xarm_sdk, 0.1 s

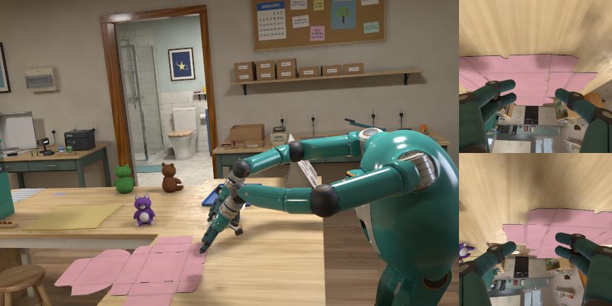R 719 -94 113, 59 10 -80, -15 99 1, 59, tips 0 -38 137, 12 38 138, -12 38 138. L 719 176 111, 59 -7 -80, 12 99 0, 59, tips 0 39 137, 12 -38 138, -12 -37 138. Base. Camera 523 1587 732, 6 -98 -21, -100 -4 -8
right.set_servo_cartesian([718.6, -94.2, 112.6, 179.5, 36.6, -171.5])
right.set_gripper_position(398)
right.move_thumb(0.0, -38.4, 136.7)
right.move_index(11.5, 37.5, 138.1)
right.move_middle(-11.5, 37.9, 138.0)
left.set_servo_cartesian([719.3, 176.2, 110.9, -179.7, 36.4, 173.5])
left.set_gripper_position(397)
left.move_thumb(0.0, 38.6, 136.9)
left.move_index(11.5, -37.8, 138.1)
left.move_middle(-11.5, -37.1, 138.3)
base.move(0.0, 0.0, 0.0)

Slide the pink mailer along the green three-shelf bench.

right.set_servo_cartesian([746.5, -92.6, 73.1, 179.8, 41.3, -169.8])
right.move_thumb(0.0, -38.6, 136.9)
right.move_index(11.5, 37.7, 137.9)
right.move_middle(-11.5, 38.2, 138.0)
left.set_servo_cartesian([747.3, 172.9, 71.5, -179.7, 41.1, 172.6])
left.set_gripper_position(399)
left.move_thumb(0.0, 38.2, 137.1)
left.move_index(11.5, -38.1, 138.1)
left.move_middle(-11.5, -37.4, 138.0)
base.move(-0.1, -0.2, 0.0)
